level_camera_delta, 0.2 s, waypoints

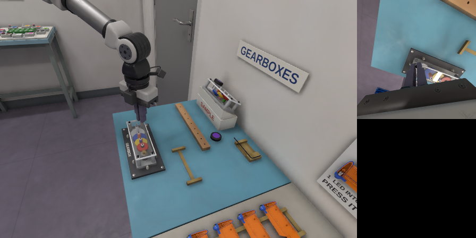R -103 379 468, 0 100 0, 83 0 -55, 5. Base. Camera 444, 3 63 78, 100 -5 0

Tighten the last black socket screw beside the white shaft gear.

R501499500500560500495 B500500500
